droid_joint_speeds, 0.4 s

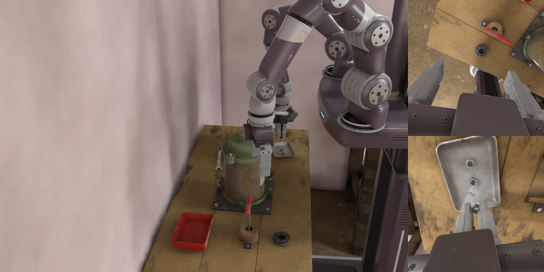R joints 33 49 46 100 1 -15 -136, 258 -316 805, -1 0 -100, 98 21 -1, 12. L joints 25 6 30 111 0 33 -13, 346 319 1073, -1 0 -100, 21 -98 0, 94. Torso joints 819. Base. Camera 355 1351 1728, 12 -87 -48, -99 -11 -5

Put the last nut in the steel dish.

[-0.01, 0.26, 0.03, -0.22, -0.03, -0.07, 0.11, 1.00, 0.00, 0.00, 0.00, 0.00, 0.00, 0.00, 0.00, 0.00, 0.000, 0.000, 0.000, 0.000]
